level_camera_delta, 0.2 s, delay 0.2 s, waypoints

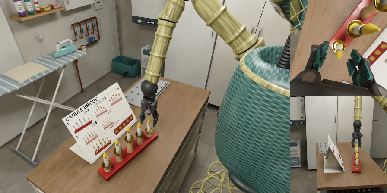R 14 794 830, 0 100 -1, -94 0 35, 62. Base. Camera 947, -1 60 80, 100 1 0

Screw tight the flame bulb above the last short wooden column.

R500380500500499500500 B500500500
